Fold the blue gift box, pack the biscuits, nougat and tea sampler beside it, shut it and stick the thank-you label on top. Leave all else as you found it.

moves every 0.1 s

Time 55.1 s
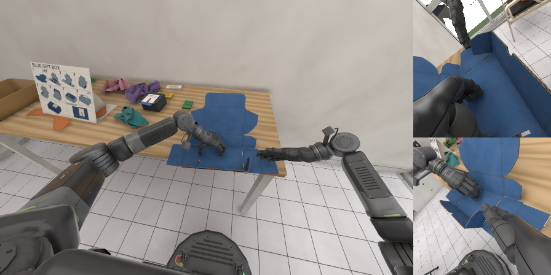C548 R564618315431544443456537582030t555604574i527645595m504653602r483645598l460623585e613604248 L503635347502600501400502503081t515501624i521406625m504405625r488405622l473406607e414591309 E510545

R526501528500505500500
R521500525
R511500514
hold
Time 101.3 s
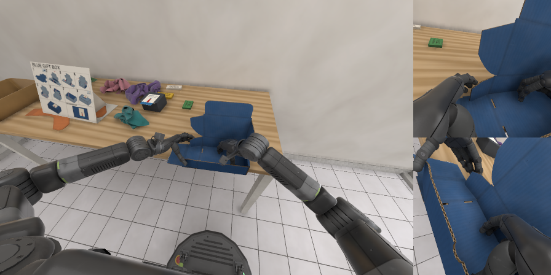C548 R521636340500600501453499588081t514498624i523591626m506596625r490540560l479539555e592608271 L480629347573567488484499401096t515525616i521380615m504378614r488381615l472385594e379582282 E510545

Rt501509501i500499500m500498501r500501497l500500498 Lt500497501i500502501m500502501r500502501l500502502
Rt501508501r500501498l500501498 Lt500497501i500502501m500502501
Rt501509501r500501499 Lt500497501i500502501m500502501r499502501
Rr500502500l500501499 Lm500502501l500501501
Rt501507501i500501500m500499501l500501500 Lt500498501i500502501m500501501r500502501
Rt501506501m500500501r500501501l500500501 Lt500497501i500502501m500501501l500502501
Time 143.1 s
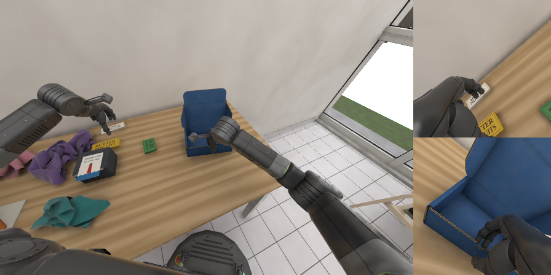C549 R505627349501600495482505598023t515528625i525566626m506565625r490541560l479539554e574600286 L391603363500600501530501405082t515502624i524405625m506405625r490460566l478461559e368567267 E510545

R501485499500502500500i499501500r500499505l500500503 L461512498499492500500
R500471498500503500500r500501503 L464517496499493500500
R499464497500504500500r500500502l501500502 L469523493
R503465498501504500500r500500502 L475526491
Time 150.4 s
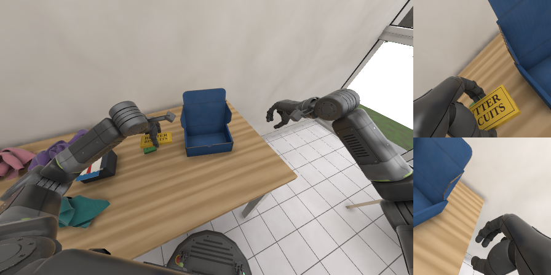C549 R569599359493598517463482591024t515528625i524567626m506566626r490540566l478539560e615587266 L450607346500600500519500402053t516489624i524421625m506421625r490457556l478458551e388590287 E510545

L555502497500505499500
L555502500500505499500t500485499e543512529
L554502503e544508528
L553502506500502500500
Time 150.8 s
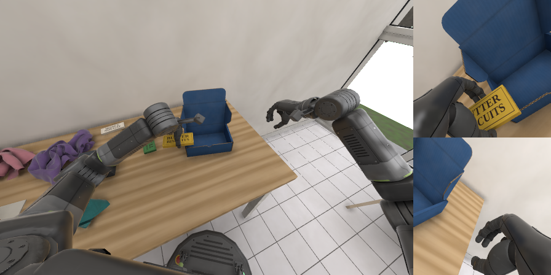C549 R569599359493598517463482591024t515528625i524567626m506566626r490540566l478539560e615587266 L472609347500600500513500401053t515489624i524421625m506421625r490457556l478458551e406596299 E510545

L553503508
L552504512
L546505521
L539509529
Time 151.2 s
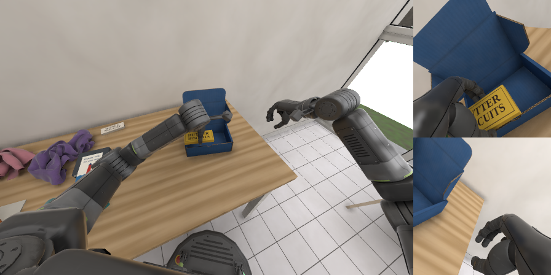C549 R569599358493598517463482591024t515528625i524567626m506566626r490540566l478539560e614587266 L493611354500600499513499401053t515489624i524421625m506421625r490457556l478458551e425597308 E510545

L526520531
L515533528
L505544518e502511493
L499548507e496514489
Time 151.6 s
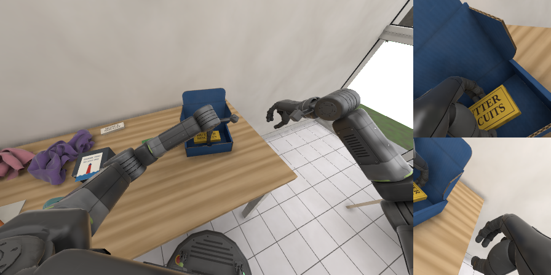C549 R569599358493598517463482591024t515528625i524567626m506566626r490540566l478539560e614587265 L499626363500600499513499401053t515489624i524421625m506421625r490457556l478458551e433598308 E510545

L497539501
L498525499
L498510499
hold
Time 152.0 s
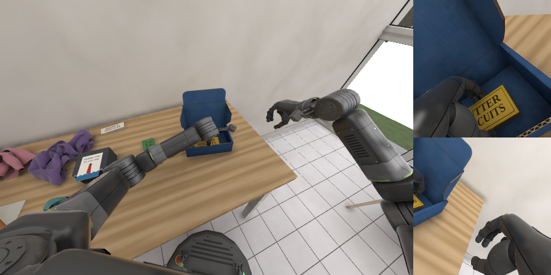C549 R569599358493598517463482591024t515528625i524567626m506566626r490540566l478539560e615587265 L499635364500600500512500401053t515489624i524421625m506421625r490457556l478458551e432603305 E510545

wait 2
Lt500492500i500504500m500504500
Lt500499500i500500501m500500501
Lt500501500i500499500m500499500
Lt500501500i500498500m500498500
L499501500t500501500i500497500m500497500
Lt500502500i500496500m500496500
Lt500506500i500489500m500490500r500501504l500502503
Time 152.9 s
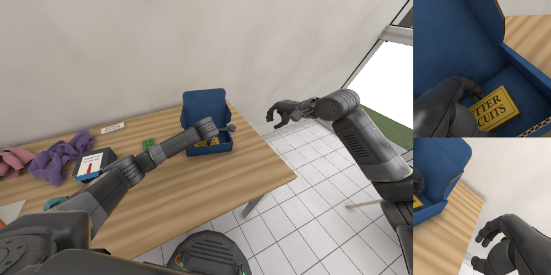C549 R569599359493598517463482591024t515528625i524567626m506566626r490540566l478539560e615587266 L499635364500600500513500401058t515493624i524420625m506419625r490457556l478458551e432603305 E510545

Lt500505500i500488500m500489500l500501503
Lt500501500i500489499m500491500r500502507l501502505
Lm500494500l501501503
L498492499i500499500m500498501r500501506l501501505
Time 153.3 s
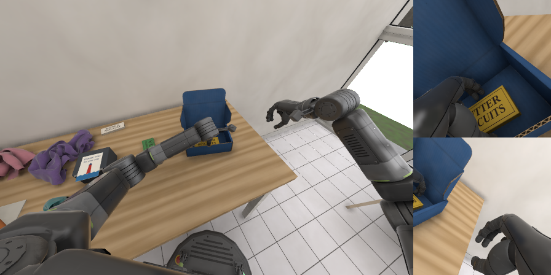C549 R569599359493598517463482591024t515528625i524567626m506566626r490540566l478539560e614587266 L499635364500600500513500401073t515496624i524407625m506410625r490460563l478460556e432603305 E510545

L498478499t500492500i499505501m500504500r500500502l501500503
L499465498t501487500i499509501m500509500r500499498l500500499
L500460496t501484499i499510500m500510499r500500497l500500497
L501461492t500506500i501500500m500497501r500500502l500500502
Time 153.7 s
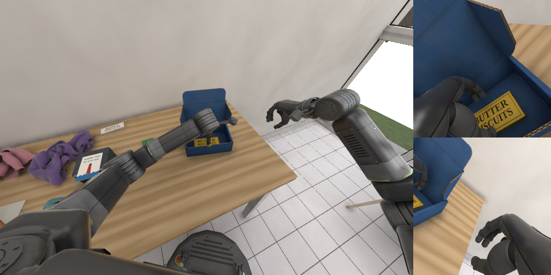C549 R569599358493598517463482591024t515528625i524567626m506566626r490540566l478539560e615587265 L499623363500600500513500401052t516484624i523415626m506417625r490459563l479460556e432599308 E510545

L501463488i501496500r500500502l500500502e504486510
L493470479m500494500r500500502
L477479469r500500501l500500501
L462487466
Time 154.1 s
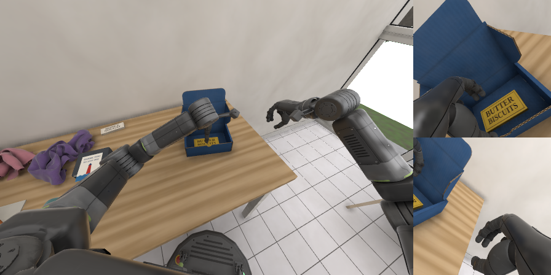C549 R569599358493598517463482591024t515528625i524567626m506566626r490540566l478539560e614587265 L496611355500600500512500401068t515494625i524411626m506411625r490460566l478461559e429596309 E510545

L452491472
L446494480m500501500
L444496486e448495478
L443496491499499501500t500498500
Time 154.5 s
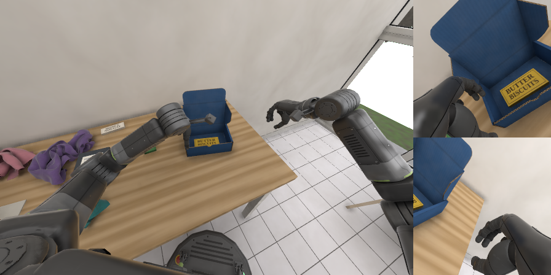C549 R569599359493598517463482591024t515528625i524567626m506566626r490540566l478539560e615587265 L475609346500600500513500401068t515495625i524411626m506411625r490459566l478461559e411597302 E510545

L443496495500497501500t500499500
L443497500500495500500
L444497504500494500500t500501500
L445497511500493500500i500501500
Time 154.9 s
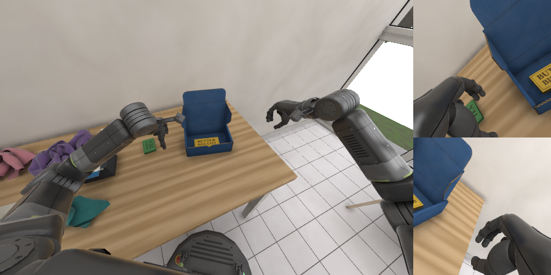C548 R569599359493598517463482591024t515528625i524567626m506566626r490540566l478539560e615587266 L452608346500600500518500402067t515494625i524411626m506412625r490459566l478461559e392592290 E510545

L447498519500493500500
L449498524500493500500e477482483
L451498526500493500500e482483488
L451498527500493501500t500498500m500501500e486485491
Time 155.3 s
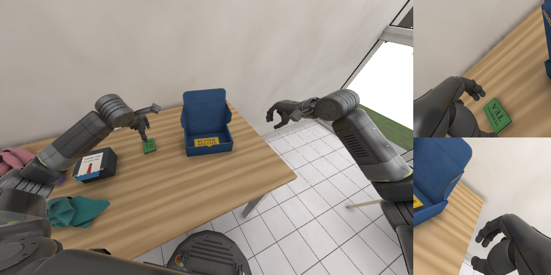C549 R569599359493598517463482591024t515528625i524567626m506566626r490540566l478539560e615587266 L431607356500600500528500404067t515495625i524412626m506412625r490459566l478461559e381585282 E510545

L451498528500493501500t500493500i500502500m500504500r500500498l501500499
L451497528501493500500t500499500i499500500m500501500r500501500l501500500
L451498527501493500500t500502500i500499500m500499500
L451498527501493500500i500499500r500500501
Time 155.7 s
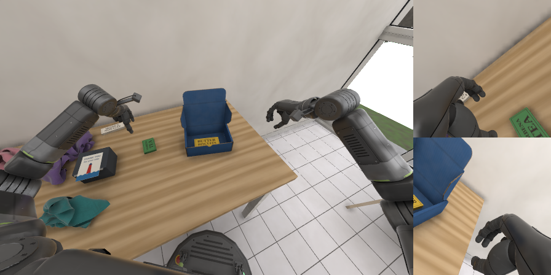C549 R569599359493598517463482591024t515528625i524567626m506566626r490540566l478539560e615587266 L410607368500600499537499407064t515492625i523413626m506413625r490460566l479461559e378581281 E510545

L452498527501493501500
L452498528501493501500
L452499528501493501500
L452503527501494500500
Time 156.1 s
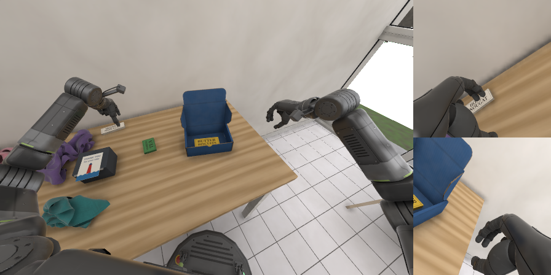C549 R569599359493598517463482591024t515528625i524567626m506566626r490540566l478539560e615587266 L390607380500600500546499411066t515494625i524412626m506412625r490460566l479461559e380580284 E510545

L454511526
L456519525500498501500
L459525524
L469521519
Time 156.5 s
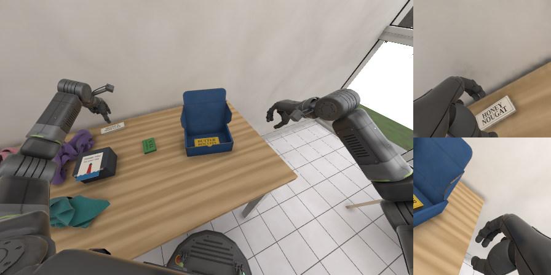C549 R569599359493598517463482591024t515528625i524567626m506566626r490540566l478539560e615587265 L371614390501600499549499413066t515494625i524412626m506412625r490460566l479461559e386579292 E510545

L485510509
hold
L502498499
hold
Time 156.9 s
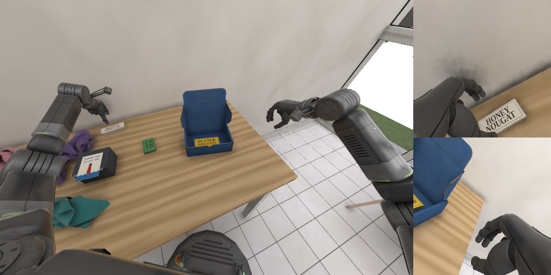C549 R569598358493598517463482591024t515528625i524567626m506566626r490540566l478539560e615587265 L367617393500600499550499413066t515494625i524412626m506412625r490460566l479461559e388579294 E510545

hold
hold
L502499500
hold
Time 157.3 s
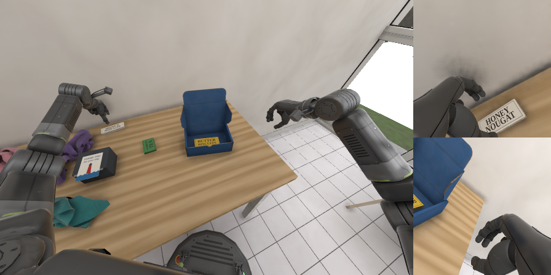C549 R569599358493598517463482591024t515528625i524567626m506566626r490540566l478539560e615587265 L367617393500600499550500413066t515494625i524412626m506412625r490460566l479461559e388579294 E510545

L502498499
hold
hold
hold
L499512499
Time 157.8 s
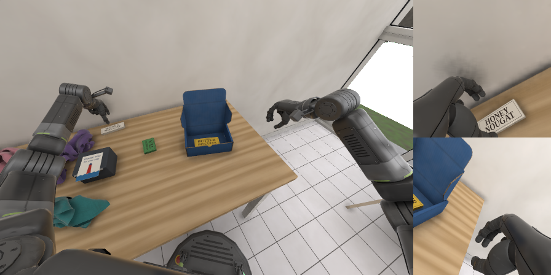C549 R569599358493598517463482591024t515528625i524567626m506566626r490540566l478539560e615587265 L367617393500600499549500413066t515494625i524412626m506412625r490460566l479461559e388579294 E510545

L498526499
L498534499
L498532499
L500528499501500500500
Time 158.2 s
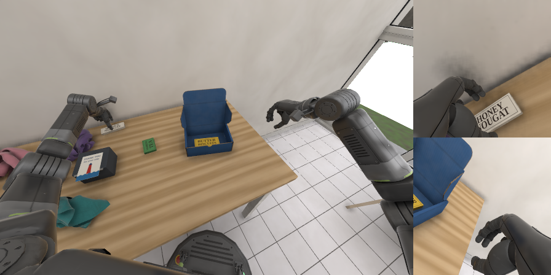C549 R569599358493598517463482591024t515528625i524567626m506566626r490540566l478539560e615587265 L366630393500600499549499413066t515494625i524412626m506412625r490460566l479461559e390583294 E510545

L501521499
L501510499
hold
hold
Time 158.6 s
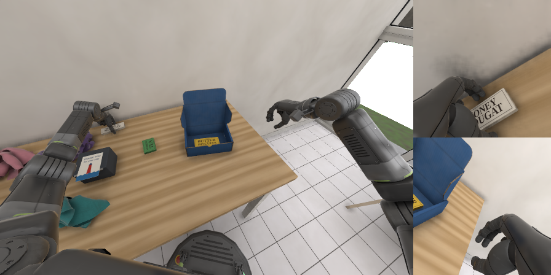C549 R569598358493598517463482591024t515528625i524567626m506566626r490540566l478539560e615587265 L366636393500600500550500413066t515494625i524412626m506412625r490460566l479461559e391586294 E510545

L500499499t500498500i500502500m500503501
Lt500496500i500504500m500505501
Lt500496500m500505500
Lt500496500i500504500m500505500
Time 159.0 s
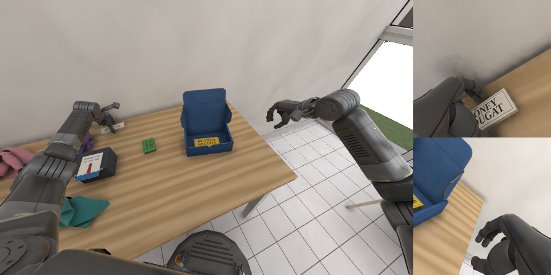C549 R569599358493598517463482591024t515528625i524567626m506566626r490540566l478539560e615587265 L366635393500600500549500413059t515490625i524416626m507416625r490460566l479461559e391585294 E510545

Lt500496500i500504500m500505500
Li500505500m500505500
Lt500496500i500505500m500505500
Lt500496500i500505500m500505500
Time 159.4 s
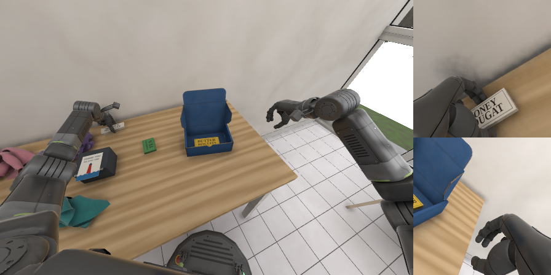C549 R569599359493598517463482591024t515528625i524567626m506566626r490540566l478539560e615587265 L366635393500600500549500413050t515487625i524422626m507421625r490460566l479461559e391585294 E510545

Lt500496500i500505500m500505500
Lt500496500i500506500m500505500
Lt500496500i500506500m500505500
Lt500495500i500506500m500505500
L501500499t500497499i500502499m500501499
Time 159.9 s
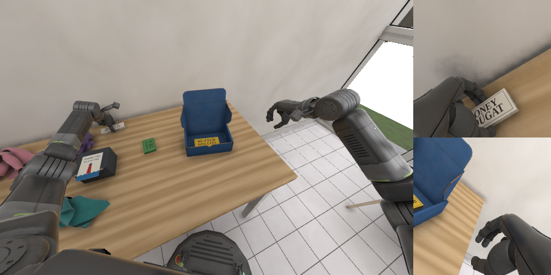C549 R569599359493598517463482591024t515528625i524567626m506566626r490540566l478539560e615587265 L366635393500600500550500413042t515484625i524427626m507427626r490460566l479461559e391585294 E510545

Lt500491499i499504499m500503499r500500498l500500499
Lt501486497i499507498m500505498r500500497l500500497
Lt501484497m500506498r500500497
L501496499i499509498m499508498r500500497l501500497
L502480497t501485498r500500497
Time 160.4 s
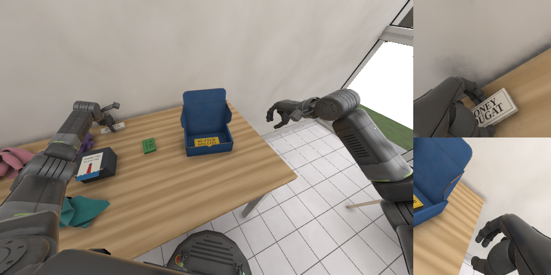C549 R569599359493598517463482591024t515528625i524567626m506566626r490540566l478539560e615587265 L366635393500600500550500413040t515482624i524427625m507427625r490460563l479461556e391585294 E510545

L502461496r500500497l500500498e488486495
L502449494
L504449493i500508499m500507498r500500497l500500498
L513455491
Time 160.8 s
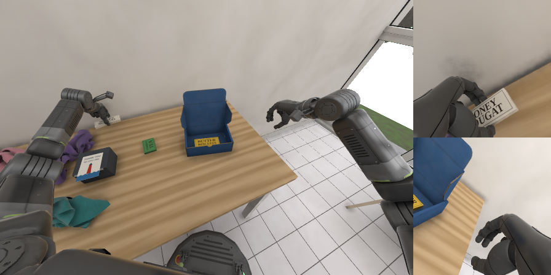C549 R569599358493598517463482591024t515528625i524567626m506566626r490540566l478539560e615587265 L367619391500600500550500413040t515483624i523428625m506428625r490460559l479460554e386580292 E510545

L523463488r500499498l500499498
L533473484
L537481482
L526490487r499499499l500499499
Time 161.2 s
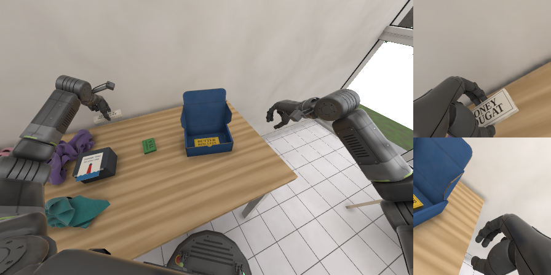C549 R569599358493598517463482591024t515528625i524567626m506566626r490540566l478539560e615587265 L379607386500600501550501413040t515483624i524428625m506428625r491459558l479459552e382579288 E510545

L511496494
hold
Lr500499499
L501498499
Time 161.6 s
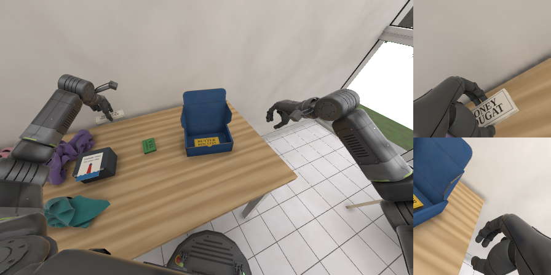C549 R569599359493598517463482591024t515528625i524567626m506566626r490540566l478539560e615587265 L381607384500600500550500413040t515483624i524428625m506428625r490458557l478459551e382579287 E510545

L511498493500501500500
L530498483500504500500
L544499474500506500500
L548498471500506500500
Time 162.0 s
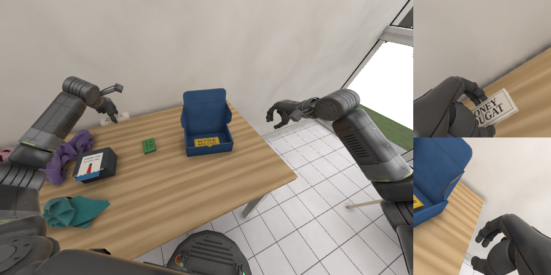C549 R569599358493598517463482591024t515528625i524567626m506566626r490540566l478539560e615587265 L392607379500600500545500411040t515483624i524428626m506428625r490458556l478459551e380580284 E510545

L548499472500506500500e495501491
L548500472499506500500
L549500472499506500500
L548499472499506499500
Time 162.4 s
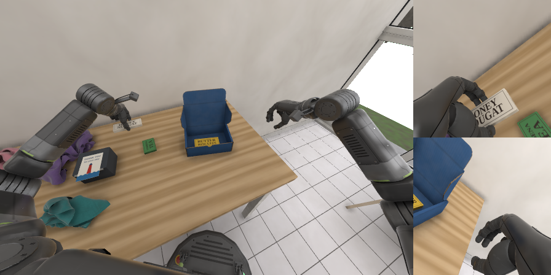C549 R569599359493598517463482591024t515528625i524567626m506566626r490540566l478539560e615587266 L411607367499600500538500407040t515483624i524428626m506428625r490458556l478459551e379581281 E510545

L549499472500506499500
L549499471500506500500
L549500471499506500500
L548499472499506500500
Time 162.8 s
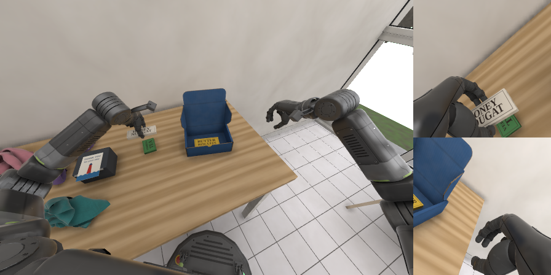C548 R569599359493598517463482591024t515528625i524567626m506566626r490540566l478539560e615587266 L430607356500600500530500405040t515483624i524428626m506428625r490458556l478459551e382586283 E510545

L550500474499506499500
L550500478500506500500
L553500483500506500500
L554501491500506500500e536513528
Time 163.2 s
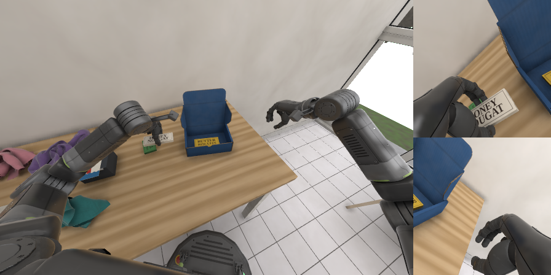C548 R569599359493598517463482591024t515528625i524567626m506566626r490540566l478539560e615587266 L451608347500600500522500402040t515483624i524428626m506428625r490458556l478459551e393593291 E510545

L555502498500506500500
L554502502500505500500
L554502504
L554503507500501499500
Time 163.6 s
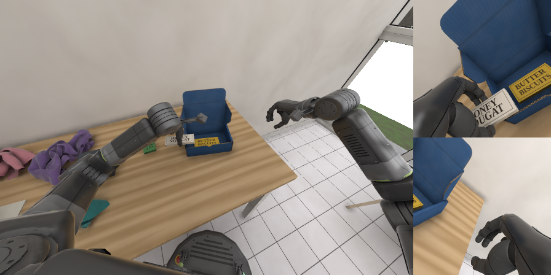C549 R569599359493598517463482591024t515528625i524567626m506566626r490540566l478539560e615587266 L474609347499600500515500401040t515483624i524428626m506428625r490458556l478459551e410596302 E510545

L552504513
L549505518
L542509526e538495514
L531516533e527494510
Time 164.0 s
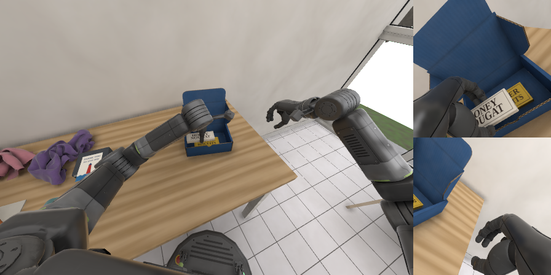C549 R569599358493598517463482591024t515528625i524567626m506566626r490540566l478539560e614587265 L494612355500600499515500401040t515483624i524428626m506428625r490458556l478459551e429597309 E510545

L518528532
L507542520
L500543508
L498532502
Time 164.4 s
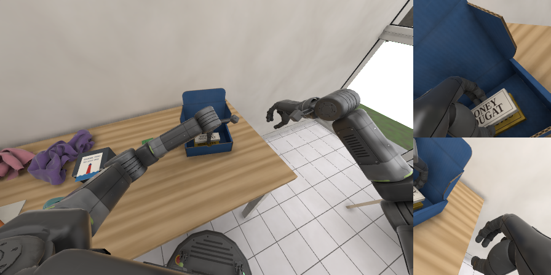C549 R569599358493598517463482591024t515528625i524567626m506566626r490540566l478539560e614587265 L499626364500600499515499401040t515483624i524428626m506428625r490458556l478459551e433600307 E510545

L498517500
L498507499
hold
hold
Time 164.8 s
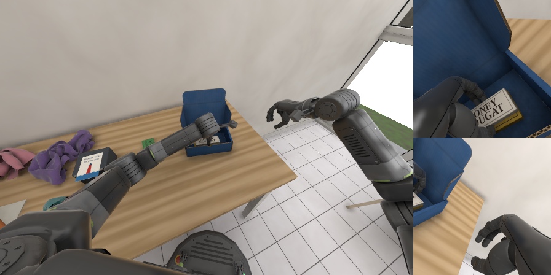C549 R569599358493598517463482591024t515528625i524567626m506566626r490540566l478539560e615587265 L499631364500600500515500401040t515483624i524428625m506428625r490458556l478459551e433601306 E510545

hold
Lt501492499i499504499m500503499
Lt500499500i500500501m500501500
Lt500501500i500499500m500499500
Lt500501500i500498500m500498500
Lt500502500i500498499m500497500
Lt500502500i500497500m500496500
Lt500506500i500492500m500490501r500500503l500501501
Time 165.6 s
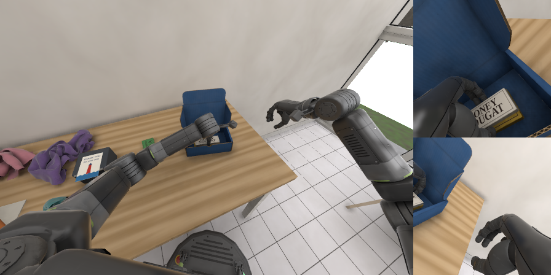C549 R569599358493598517463482591024t515528625i524567626m506566626r490540566l478539560e614587265 L499631364500600500515500401047t515486625i524424626m506424625r490458556l478459551e433602306 E510545

Lt500505500r500501504l501502505
Lm500496500r500503505
Lr500501505l500501503
L500489499t500499500r500500504l500500502
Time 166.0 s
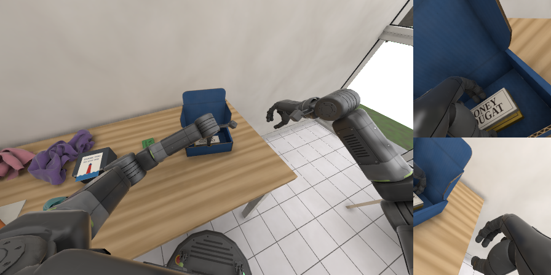C549 R569599358493598517463482591024t515528625i524567626m506566626r490540566l478539560e615587265 L499631364500600500515500401058t515491625i524418626m506418625r490460563l478461556e433602306 E510545

L500471498t500498500r500499503l500500502
L501456493r500500502
L501453487r500500502l500500502e504483512
L493461477t500502500i500498500m500498500e496488507
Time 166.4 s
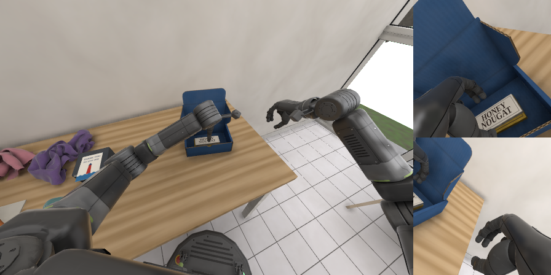C549 R569599358493598517463482591024t515528625i524567626m506566626r490540566l478539560e614587265 L500615361500600500515500401056t515489625i524418626m506418625r490460566l478461559e434597309 E510545

L478475468t500502500e481497498
L462486465t500504500i500496500m500496500l501500501
L452492472
L446494480t500504500i500496500m500496500
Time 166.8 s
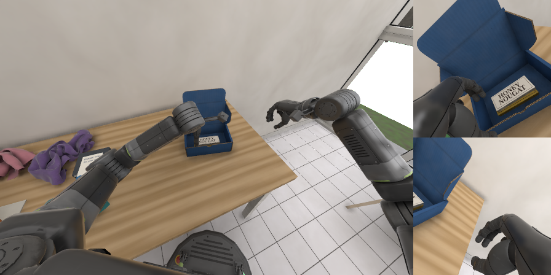C549 R569599358493598517463482591024t515528625i524567626m506566626r490540566l478539560e615587265 L484609349501600501515501401064t515493625i524414626m506414625r490460566l479461560e422597306 E510545

L444495486
L447497491499506501500t500503500i500497500m500497500
L454497495499515501500
L462498497499524500500t500503500i500497500m500497500e445481469
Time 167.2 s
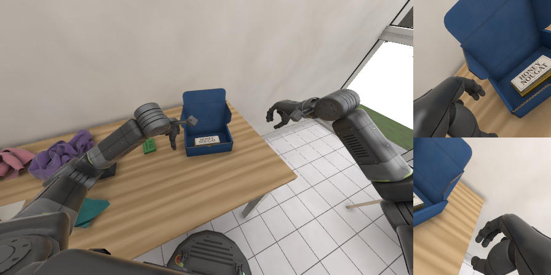C549 R569599359493598517463482591024t515528625i524567626m506566626r490540566l478539560e615587265 L464608346500600500501500400070t515496625i524410626m506410625r490460566l479461560e401595296 E510545

L468498498500530500500t500502500i500498500
L471498500500533500500t500502500i500498500m500498500
L472497501500534500500
L472497503500535499500t500502500i500498500m500498500
